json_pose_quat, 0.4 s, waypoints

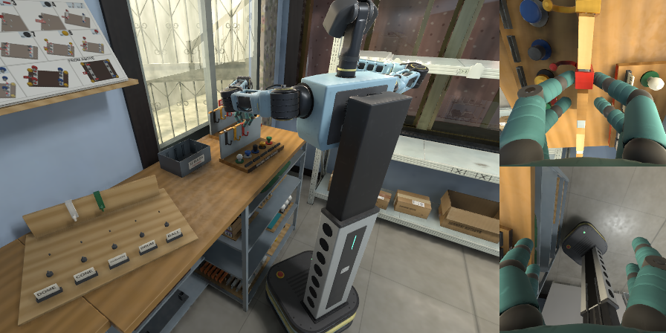R 347 -302 271, 0 0 -100, -68 -73 0, 112, tips 19 -66 131, 19 66 131, -19 66 131, -19 -66 131. L 589 141 169, 0 0 -100, 88 47 0, 15, tips 18 17 130, 19 -14 132, -19 -23 131, -19 23 131. Base. Camera -597 695 676, 77 -38 -52, -44 -90 0
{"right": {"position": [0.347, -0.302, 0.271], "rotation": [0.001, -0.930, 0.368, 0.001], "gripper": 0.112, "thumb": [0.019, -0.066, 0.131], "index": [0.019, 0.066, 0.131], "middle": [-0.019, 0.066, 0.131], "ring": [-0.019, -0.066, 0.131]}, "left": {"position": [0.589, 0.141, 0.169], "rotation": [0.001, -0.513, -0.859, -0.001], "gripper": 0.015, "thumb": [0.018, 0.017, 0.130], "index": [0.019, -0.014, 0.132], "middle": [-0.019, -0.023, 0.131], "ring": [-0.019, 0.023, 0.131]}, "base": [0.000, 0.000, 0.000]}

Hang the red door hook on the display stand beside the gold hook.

{"left": {"position": [0.589, 0.141, 0.194], "rotation": [0.000, -0.513, -0.859, -0.001], "gripper": 0.021, "thumb": [0.018, 0.019, 0.130], "index": [0.019, -0.018, 0.133], "middle": [-0.019, -0.025, 0.131], "ring": [-0.019, 0.025, 0.131]}}
